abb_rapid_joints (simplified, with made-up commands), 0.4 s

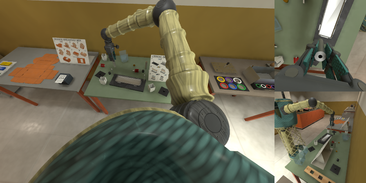R joints 107 33 48 75 -65 -65 -10, 899 -278 1030, -1 0 -100, -66 75 1, 21. Torso joints 801. Base. Head -34 57. Camera 109 -40 1635, 45 -30 -84, -56 -83 0
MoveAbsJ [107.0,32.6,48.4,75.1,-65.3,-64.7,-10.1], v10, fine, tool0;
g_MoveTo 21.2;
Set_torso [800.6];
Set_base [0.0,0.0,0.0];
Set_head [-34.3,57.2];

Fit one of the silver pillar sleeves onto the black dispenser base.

MoveAbsJ [105.2,29.8,49.3,73.3,-65.7,-64.1,-8.4], v100, fine, tool0;
g_MoveTo 14.5;
Set_base [0.0,-0.1,0.0];
Set_head [-34.2,57.2];
